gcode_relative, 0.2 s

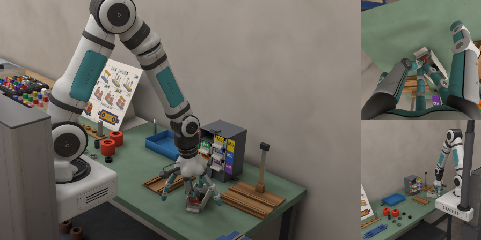R 428 -163 62, 12 -10 -99, 90 42 7, 0, tips 0 -6 145, 91 -30 144, 6 7 147, -6 7 147, -91 -29 144. Base. Camera -561 -976 852, 69 62 -38, 68 -73 4

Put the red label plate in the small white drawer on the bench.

G91 G1 X2.9 Y1.2 Z-5.0 A0.0 B0.0 C0.0 S0.4
M100 (middle) -0.4 -0.5 -1.1
